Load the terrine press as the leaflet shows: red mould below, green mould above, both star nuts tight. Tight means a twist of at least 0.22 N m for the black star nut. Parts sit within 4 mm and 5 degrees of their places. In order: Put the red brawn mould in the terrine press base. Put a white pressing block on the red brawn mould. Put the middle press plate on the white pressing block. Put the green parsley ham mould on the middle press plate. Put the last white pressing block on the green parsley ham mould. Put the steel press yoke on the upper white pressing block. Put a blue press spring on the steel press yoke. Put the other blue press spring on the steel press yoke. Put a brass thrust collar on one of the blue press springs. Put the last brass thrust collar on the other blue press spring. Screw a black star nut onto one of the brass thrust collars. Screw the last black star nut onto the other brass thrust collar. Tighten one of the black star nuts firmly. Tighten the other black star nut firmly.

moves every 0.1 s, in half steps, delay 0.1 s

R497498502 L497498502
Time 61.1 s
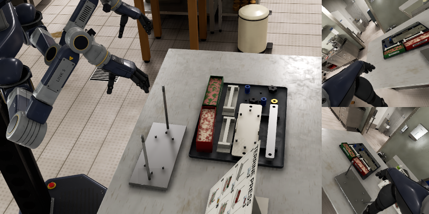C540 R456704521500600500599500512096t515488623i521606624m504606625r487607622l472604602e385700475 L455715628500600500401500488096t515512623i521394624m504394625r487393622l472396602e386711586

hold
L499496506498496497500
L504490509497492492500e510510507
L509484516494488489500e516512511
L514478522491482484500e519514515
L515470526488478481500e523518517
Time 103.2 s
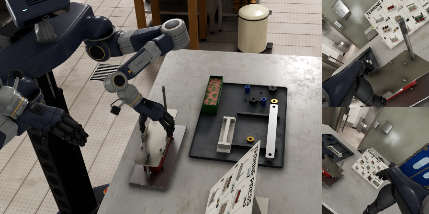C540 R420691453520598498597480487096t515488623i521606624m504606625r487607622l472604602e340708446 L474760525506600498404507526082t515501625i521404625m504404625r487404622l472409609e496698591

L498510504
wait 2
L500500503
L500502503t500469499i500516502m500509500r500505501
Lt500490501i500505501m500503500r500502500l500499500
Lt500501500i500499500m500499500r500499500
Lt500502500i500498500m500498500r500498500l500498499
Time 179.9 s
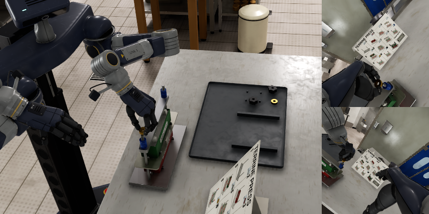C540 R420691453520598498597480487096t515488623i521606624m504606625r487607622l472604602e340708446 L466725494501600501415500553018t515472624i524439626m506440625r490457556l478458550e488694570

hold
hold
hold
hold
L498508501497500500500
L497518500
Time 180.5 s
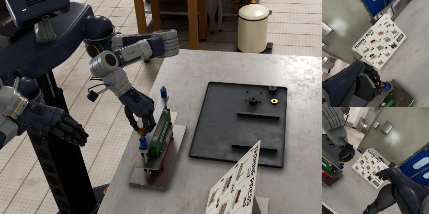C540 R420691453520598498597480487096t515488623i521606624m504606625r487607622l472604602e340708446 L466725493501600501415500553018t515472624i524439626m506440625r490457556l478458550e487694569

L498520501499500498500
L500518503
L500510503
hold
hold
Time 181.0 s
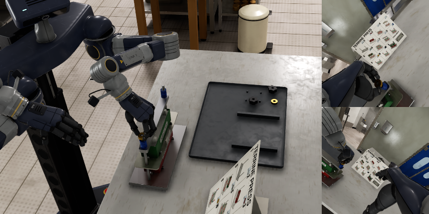C540 R420691453520598498597480487096t515488623i521606624m504606625r487607622l472604602e340708446 L466729493501600499415501553018t515472624i524439626m506440625r490457556l478458550e488696569

L498508504e501500502
L498518504e502504503
L498514504
L500504503
hold
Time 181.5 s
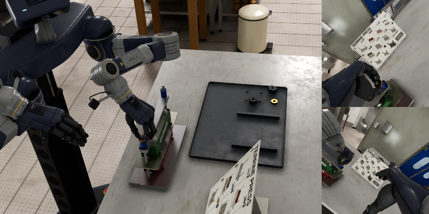C540 R420691453520598498597480487096t515488623i521606624m504606625r487607622l472604602e340708446 L465732493501600500415501553018t515472624i524439626m506440625r490457556l478458550e488697570

hold
hold
Lt500495499i500503499m500502499
Lt501500500i500501500m500501500
Lt500501500i500498500m500498500
Lt500502500i500497500m500497500
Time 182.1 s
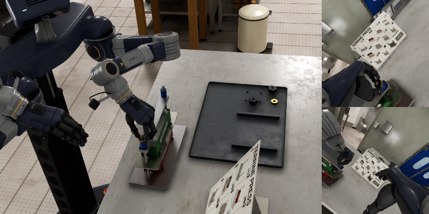C540 R420691453520598498597480487096t515488623i521606624m504606625r487607622l472604602e340708446 L466732493501600499415501553020t515474624i524438626m506440626r490457556l478458550e488697570

Lt500503500i500496500m500496500
L500494503t500507500i500491500m500490500r500501502l500501501
L502474506t500514500i500484500m500483500r500500504l501502505
L510454513i499485500m500484500r500501504l500501504
L538456534500496500500r500503504l501502504
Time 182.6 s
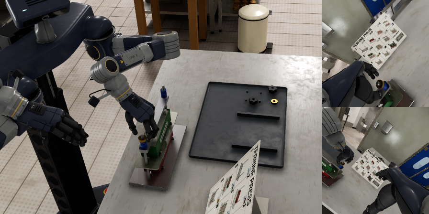C540 R420691453520598498597480487096t515488623i521606624m504606625r487607622l472604602e340708446 L466728493501600499415501553045t515484625i524424626m506424626r490457559l478460554e488696570

L566470553500492500500r500502504l501501504e526488561
L580484562500492500500r500501505l501501504
L584496564500492500500
L581508564500490500500
L580516562500490500500r500500501l500500501e521520577
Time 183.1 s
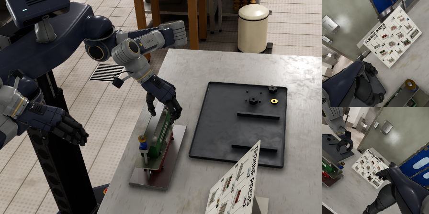C540 R420691453520598498597480487096t515488623i521606624m504606625r487607622l472604602e340708446 L485723508501600499412501547056t515489624i523418626m506418626r490460565l479461559e495695586

L579524560500492500500e516520581
L577528562500492500500
L577532562500490500500
L579536560500490500500
L578538559500492500500e498528567
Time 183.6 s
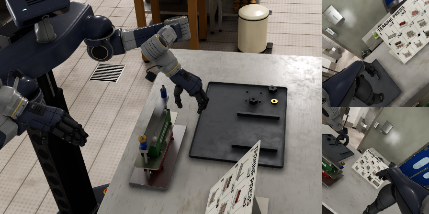C540 R420691453520598498597480487096t515488623i521606624m504606625r487607622l472604602e340708446 L507731524501600500408501539056t515489624i523418626m506418626r490460566l479461560e499702607

L576536560500492500500
L576536560502490499500
L576538560500490500500
L575538558499492498500e488528550
L575538558499492498500e487522545
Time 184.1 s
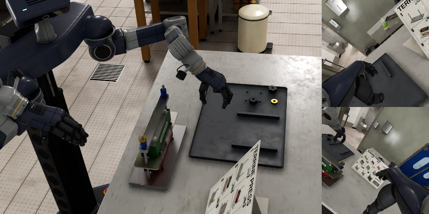C540 R420691453520598498597480487096t515488623i521606624m504606625r487607622l472604602e340708446 L529742540500600500405500531056t515489624i523418626m506418626r490460566l479461560e497711624

L575536558500490500500e488522537
L575538558500490500500e489524529
L577536557500492500500e490526523
L577536557502492499500e492520516
L575538558500490497500e493520513
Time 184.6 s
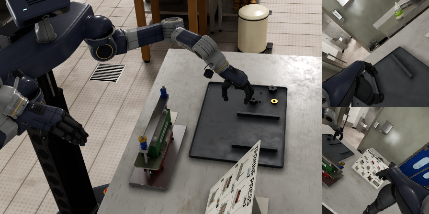C540 R420691453520598498597480487096t515488623i521606624m504606625r487607622l472604602e340708446 L551752556500600500403500523056t515489624i523418626m506418626r490460566l479461560e494718633

L575538558499490498500e496518505
L575536558499492498500e498514501
L575536558500492500500
L575536558500490500500
L575538556499490498500
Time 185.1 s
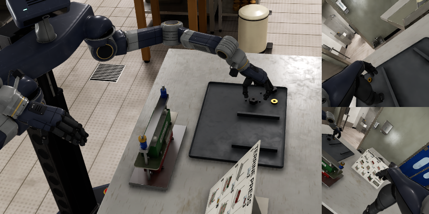C540 R420691453520598498597480487096t515488623i521606624m504606625r487607622l472604602e340708446 L572763572500600500401500515056t515489624i523418626m506418626r490460566l479461560e493722635

L575536556500492497500
L573534555500492497500
L558528543499492498500
L544520532499494498500
L523510517
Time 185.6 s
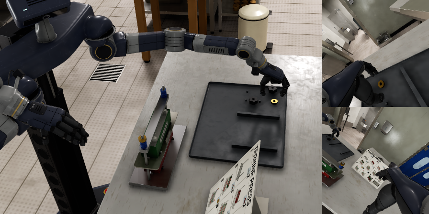C540 R420691453520598498597480487096t515488623i521606624m504606625r487607622l472604602e340708446 L591773587499600500400500507056t515489624i523418626m506418626r490460566l479461560e495725627

L506502505
L500498500
hold
hold
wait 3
L496498501
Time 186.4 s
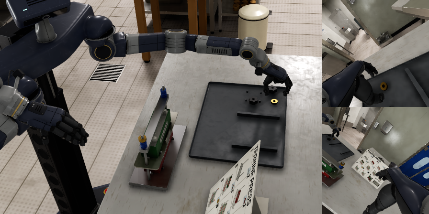C540 R420691453520598498597480487096t515488623i521606624m504606625r487607622l472604602e340708446 L594774588500600500400500506056t515489624i523418626m506418626r490460566l479461560e496725624

Le502494499
hold
hold
hold
L497498500
Le501510492
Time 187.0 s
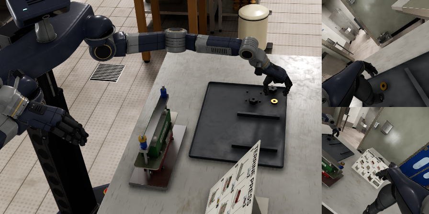C540 R420691453520598498597480487096t515488623i521606624m504606625r487607622l472604602e340708446 L593774588500600500400500506056t515489624i523418626m506418626r490460566l479461560e496725624

Le500520487
Le499524486
hold
hold
hold
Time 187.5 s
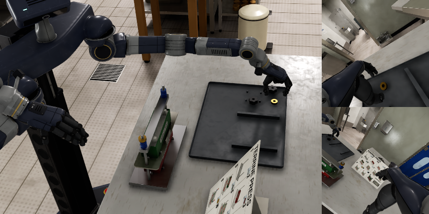C540 R420691453520598498597480487096t515488623i521606624m504606625r487607622l472604602e340708446 L593774588500600500400500506056t515489624i523418626m506418626r490460566l479461560e495729623

L498510501t500495500i500504500m500505500
L497522502
L497532502t500495500i500505500m500506500
L497532502503500500500t500496500i500505500m500506500
L497532502t500496500i500506500m500506500
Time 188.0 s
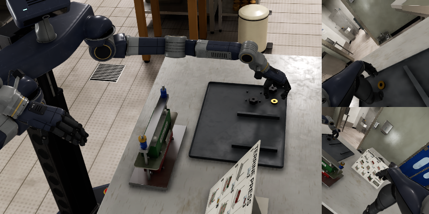C540 R420691453520598498597480487096t515488623i521606624m504606625r487607622l472604602e340708446 L593779588500600500400500506046t515484624i523423626m506424626r490460566l479461560e495731622

L497526502t500496500i500506500m500506500
L497514502t500496500i500506500m500506500
Lt500496500i500506500m500506500
Lt500495500i500507500m500506500
Lt500495500i500507500m500506500
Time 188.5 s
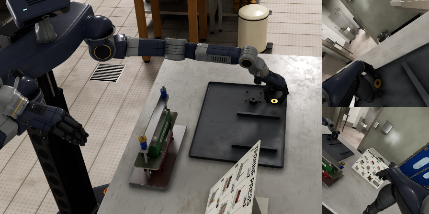C540 R420691453520598498597480487096t515488623i521606624m504606625r487607622l472604602e340708446 L593784588500600501400500507030t515478625i523432626m506434626r490460566l479461560e494733621

Lt500495500i500507500m500506500
Lt500495500i500507500m500506500
Lt500497499i500506499m500506499
Lt500496499i500504499m500502499
Lt501490498i499506498m500503498r500500499l500499499
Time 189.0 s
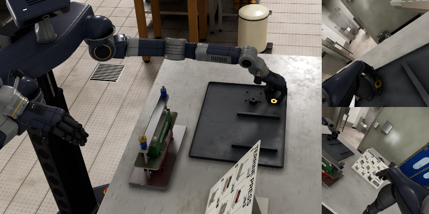C540 R420691453520598498597480487096t515488623i521606624m504606625r487607622l472604602e340708446 L593784588500600501400500506019t515475625i524440626m506442626r490460566l479461560e494733621

Lt502484496i499507497m500504497r500500497l501500497
Lt502483496i498508497m500506497l501500497
Li498509497r500500497l501499497
Lr500500497l501499497
hold
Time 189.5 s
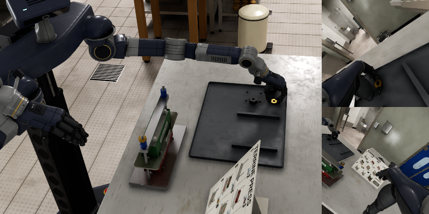C540 R420691453520598498597480487096t515488623i521606624m504606625r487607622l472604602e340708446 L593784588500600501400500506017t515473624i524439626m506442625r490460562l479460556e494733621

L498496501r500500497l500500498
L498476501
L496448501r500499497l500500498
L475428497499504498500
L451422489500508500500
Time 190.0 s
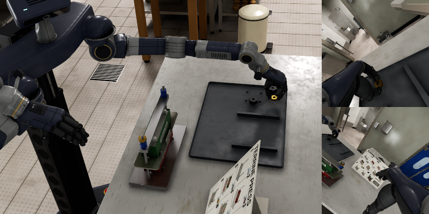C540 R420691453520598498597480487096t515488623i521606624m504606625r487607622l472604602e340708446 L592777588500600501400500507017t515473624i524439626m506442625r490459558l479460553e495731622

L429432484500510500500r500499498l500499499
L417444478500514500500
L412452477500514503500e479498549
L412450477500514503500r499498499l500499499e483494541
L412450477500514500500e484498532
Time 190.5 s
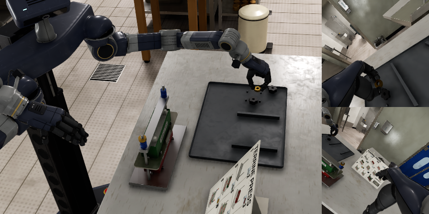C540 R420691453520598498597480487096t515488623i521606624m504606625r487607622l472604602e340708446 L572760583501600501402501518017t515473624i524439626m506442625r490458556l478459551e490731637

L412450477498514501500e488496524
L411450475500514503500e490490523
L411450475500514503500
L412450477500516503500
L412450477501516502500
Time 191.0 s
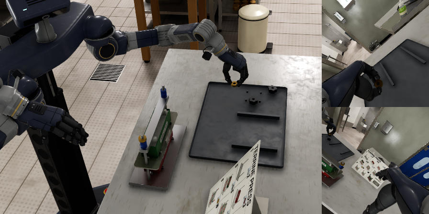C540 R420691453520598498597480487096t515488623i521606624m504606625r487607622l472604602e340708446 L548746576501600501405501531017t515473624i524439626m506442625r489457556l478458551e486730644

L412448477500514500500
L412448477498514501500e504474502
L412450477500514503500e507470500
L412450477500514503500e511470491
L411452475500514503500e509454498
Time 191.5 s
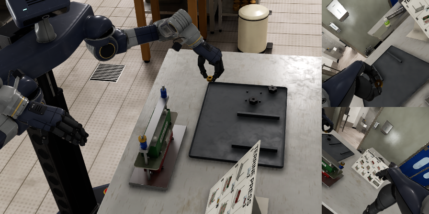C540 R420691453520598498597480487096t515488623i521606624m504606625r487607622l472604602e340708446 L524733569501600501410501543017t515473624i524439626m506442625r489457556l478458551e486724646

L408454475501516502500e505434504
L405462475500516500500e498428507
L402474474498514501500t503484496m500505498e499436498
L399486474500514503500e499440498
L402498474500514503500e503452488
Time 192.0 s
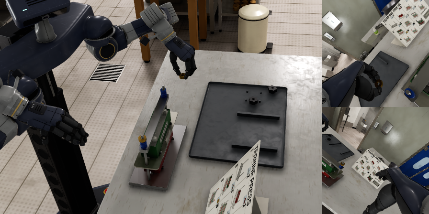C540 R420690453520598498597480487096t515488623i521606624m504606625r487607622l472604602e340708446 L499723562502600501416501555017t515473625i524439626m507442625r489457556l478458551e487708647

L419506479500512503500e515486473
L439506483498510501500
L467502490
L486500498
hold
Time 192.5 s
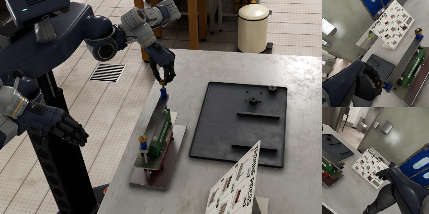C540 R420691453520598498597480487096t515488623i521606624m504606625r487607622l472604602e340708446 L483725557501600501421501561017t515472625i524439626m507442625r489457556l478458551e489702642

hold
hold
hold
L502508499501502504500e498502501
L502518496e496500505
L502520499500500503500e496504505
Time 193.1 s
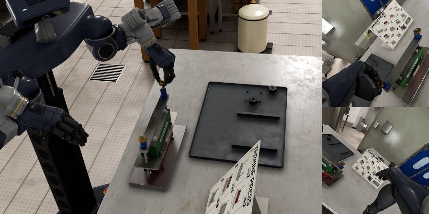C540 R420691453520598498597480487096t515488623i521606624m504606625r487607622l472604602e340708446 L483726557499600501422499562017t515472625i524439626m507442625r489457556l478458551e489702642

L500516503e497506502
L497510502t502487496i499509497m499504499
L497502502500500500500t502489497i499508497m499503499
L498500501
hold
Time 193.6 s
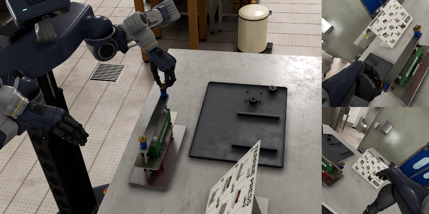C540 R420691453520598498597480487096t515488623i521606624m504606625r487607622l472604602e340708446 L483729557499600501421498562017t515473624i525439626m506441625r489457556l478458551e488703643

L498500501t502488497
L498510501
L497518502t502487497
L497512502
Lm500504499
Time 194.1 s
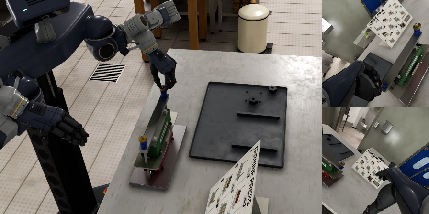C540 R420691453520598498597480487096t515488623i521606624m504606625r487607622l472604602e340708446 L483732557498600501421498562017t515473624i525439626m506441625r489457556l478458551e489704643

L498500501i498509497
Lt503486496m500504498
hold
hold
hold
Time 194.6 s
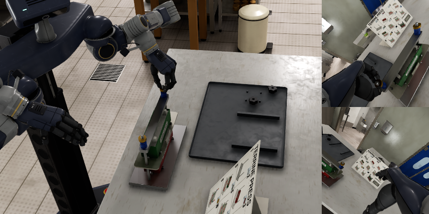C540 R420691453520598498597480487096t515488623i521606624m504606625r487607622l472604602e340708446 L483732557498600501421498562017t516472624i524439626m506442625r489457556l478458551e488705643

L500500503t502485496i498510497
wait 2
Lt501488497i498508498
Lt500496499i499503499m500501499
Lt500501500i500499500m500499500
Lt500502500i500498500m500498500
Lt500503500i500497500m500497500
L498496501t500504500i500496500m500496500
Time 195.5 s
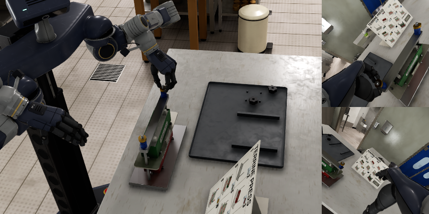C540 R420691453520598498597480487096t515488623i521606624m504606625r487607622l472604602e340708446 L483732557498600501421498562021t515474624i524437626m506440625r489457556l478458551e488705644

L501476504499508498500t500510500i500487499m500486500r500502504l500502504
L510458510498516497500t500517500i500481499m500478500r500501503l500501503
L539472531498516497500t500515500i500482499m500480500r500502506l501502506
L568496549499512498500t500508500r500501504l501500503e467554556
L583512555r500500504l500500503e462554552
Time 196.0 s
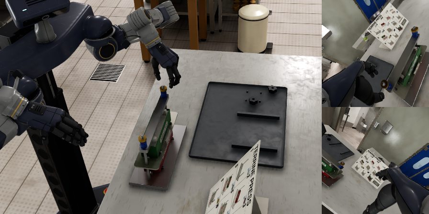C540 R420691453520598498597480487096t515488623i521606624m504606625r487607622l472604602e340708446 L487726559500600500427500569058t515491625i524418625m506418625r490458560l478460555e486708647

L584522554r500500502l500500502
L583528550500496500500r500500502
L584532544500492500500r500500502l501500501
L585534538502486499500r500500502l501500501
L585536538500482497500e488520507
